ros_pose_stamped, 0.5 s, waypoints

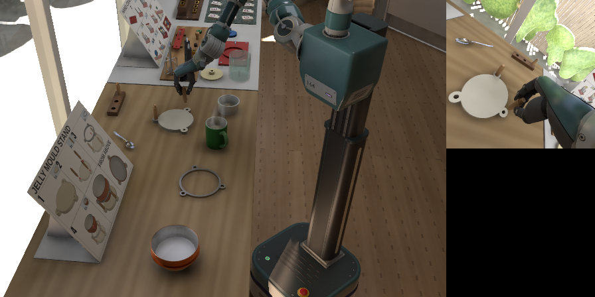R 261 -510 97, 1 0 -100, 65 -76 0, 6, tips 15 35 124, 24 60 126, 6 52 125, -10 43 56, -22 42 51. Base. Camera 1177 898 1168, -48 -61 -63, -79 61 2
pose: {position: {x: 0.2613, y: -0.5098, z: 0.0969}, orientation: {x: -0.938, y: -0.348, z: -0.005, w: 0.000}}
gripper: {position: 0.0055}
thumb: {thumb_x: 0.0146, thumb_y: 0.0354, thumb_z: 0.1243}
index: {index_x: 0.0243, index_y: 0.0598, index_z: 0.1259}
middle: {middle_x: 0.0062, middle_y: 0.0521, middle_z: 0.1247}
ring: {ring_x: -0.0100, ring_y: 0.0427, ring_z: 0.0561}
little: {little_x: -0.0218, little_y: 0.0421, little_z: 0.0512}
base: {forward: 0.0000, left: 0.0000, turn_left: 0.000}

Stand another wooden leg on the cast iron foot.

pose: {position: {x: 0.2564, y: -0.5051, z: 0.0893}, orientation: {x: -0.938, y: -0.348, z: -0.001, w: 0.002}}
gripper: {position: 0.0000}
thumb: {thumb_x: 0.0166, thumb_y: 0.0434, thumb_z: 0.1222}
index: {index_x: 0.0224, index_y: 0.0519, index_z: 0.1230}
middle: {middle_x: 0.0061, middle_y: 0.0511, middle_z: 0.1243}
ring: {ring_x: -0.0102, ring_y: 0.0427, ring_z: 0.0559}
little: {little_x: -0.0218, little_y: 0.0420, little_z: 0.0505}
